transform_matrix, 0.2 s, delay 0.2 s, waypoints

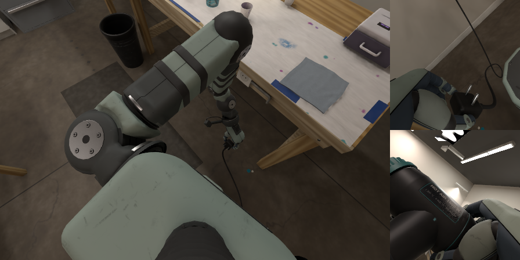R 272 -337 1103, 10 75 -66, 48 55 69, 59, tips 13 5 104, 19 82 106, 3 72 105, -12 68 104. L 359 53 728, -14 1 -99, 14 99 -1, 20, tips 12 -16 105, 13 -61 105, 5 -38 54, -9 -35 48. Base. Head 39 67. Camera 98 32 1397, 30 25 -92, 63 -78 0
right matrix: -0.874 0.477 0.096 0.272 0.380 0.547 0.746 -0.337 0.303 0.688 -0.659 1.103; gripper: 0.059; thumb: 0.013 0.005 0.104; index: 0.019 0.082 0.106; middle: 0.003 0.072 0.105; ring: -0.012 0.068 0.104
left matrix: -0.979 0.144 -0.141 0.359 0.143 0.990 0.014 0.053 0.142 -0.006 -0.990 0.728; gripper: 0.020; thumb: 0.012 -0.016 0.105; index: 0.013 -0.061 0.105; middle: 0.005 -0.038 0.054; ring: -0.009 -0.035 0.048
base: 0.000 0.000 0.000
head: 0.678 1.174

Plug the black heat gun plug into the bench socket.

right matrix: -0.874 0.474 0.103 0.272 0.385 0.550 0.741 -0.336 0.295 0.688 -0.663 1.104; gripper: 0.043; thumb: 0.018 0.056 0.086; index: 0.017 0.057 0.108; middle: 0.004 0.059 0.102; ring: -0.011 0.060 0.103
left matrix: -0.980 0.137 -0.143 0.359 0.136 0.991 0.014 0.054 0.143 -0.005 -0.990 0.728; gripper: 0.005; thumb: 0.014 -0.023 0.104; index: 0.014 -0.055 0.104
head: 0.677 1.173
